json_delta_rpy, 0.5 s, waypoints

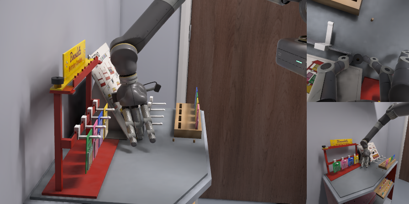R 547 -247 34, -21 0 -98, 0 100 0, 27, tips 0 -26 176, 30 122 160, 0 24 178, -30 125 157. Base. Camera 775 1270 564, -17 -95 -27, -99 17 4

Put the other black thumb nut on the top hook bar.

{"arm": {"position": {"x": 0.1, "y": 0.0, "z": 29.4}, "rotation": {"roll": 0.3, "pitch": 0.0, "yaw": 0.0}, "grip": 0.06, "thumb": {"thumb_x": 0.0, "thumb_y": 10.3, "thumb_z": -3.2}, "index": {"index_x": 0.0, "index_y": -12.1, "index_z": 9.2}, "middle": {"middle_x": 0.0, "middle_y": -16.3, "middle_z": -5.4}, "ring": {"ring_x": 0.0, "ring_y": -15.2, "ring_z": 11.6}}}
